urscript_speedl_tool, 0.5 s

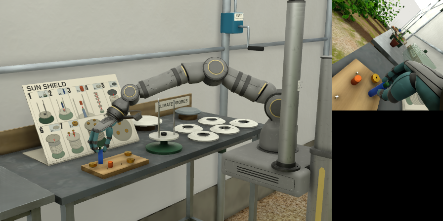R -223 448 1385, -12 99 -10, -78 -16 -61, 15, tips 13 24 104, 18 53 105, 3 51 105. Base. Camera 1355, 0 22 98, 100 0 0

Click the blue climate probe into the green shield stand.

speedl(in_tool([0.000, 0.000, 0.000, 0.00, 0.00, 0.00]), a=5)
rq_move(255)
set_thumb([0.000, 0.006, -0.001])
set_index([0.000, -0.008, -0.001])
set_middle([0.000, -0.007, -0.001])
set_base([0.000, 0.000, 0.000])
